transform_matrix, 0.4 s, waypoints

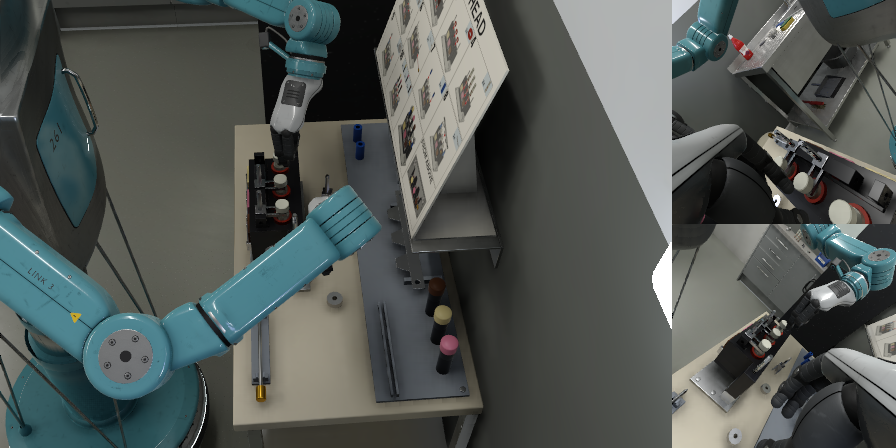R 505 -194 218, 0 0 -100, 1 100 0, 32, tips 15 23 124, 24 70 125, 7 71 125. L 466 49 187, 1 -3 -100, 35 94 -2, 10, tips 15 -29 125, 16 -64 126, 6 -44 74. Base. Camera 447 -846 1075, 7 64 -77, 100 -9 2
right matrix: -1.000 0.011 0.005 0.505 0.011 1.000 -0.002 -0.194 -0.005 -0.002 -1.000 0.218; gripper: 0.032; thumb: 0.015 0.023 0.124; index: 0.024 0.070 0.125; middle: 0.007 0.071 0.125
left matrix: -0.936 0.351 0.014 0.466 0.350 0.936 -0.030 0.049 -0.024 -0.023 -0.999 0.187; gripper: 0.010; thumb: 0.015 -0.029 0.125; index: 0.016 -0.064 0.126; middle: 0.006 -0.044 0.074
base: 0.000 0.000 0.000

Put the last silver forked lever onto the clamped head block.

right matrix: -1.000 0.020 0.005 0.504 0.020 1.000 -0.005 -0.195 -0.005 -0.005 -1.000 0.219; index: 0.024 0.071 0.125; middle: 0.007 0.070 0.125
left matrix: -0.993 -0.118 0.006 0.520 -0.119 0.993 -0.006 0.094 -0.005 -0.007 -1.000 0.117; index: 0.015 -0.065 0.126
